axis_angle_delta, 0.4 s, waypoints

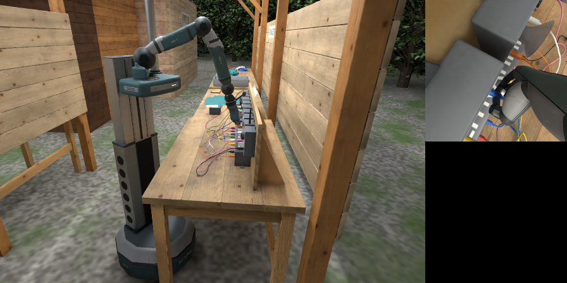R 422 402 1006, -4 71 -70, 36 -64 -68, 0, tips 15 37 105, 18 58 108, 7 45 63. Base. Camera 1137 -913 1509, -53 75 -39, 82 58 1

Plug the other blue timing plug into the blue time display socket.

position: 0.0 0.1 0.0; rotation: -0.34 0.25 0.91 0.5; gripper: 0.5; thumb: 0.0 -0.5 0.0; index: 0.0 0.4 0.0; middle: 0.0 0.0 0.0
base: 0.0 0.0 0.0
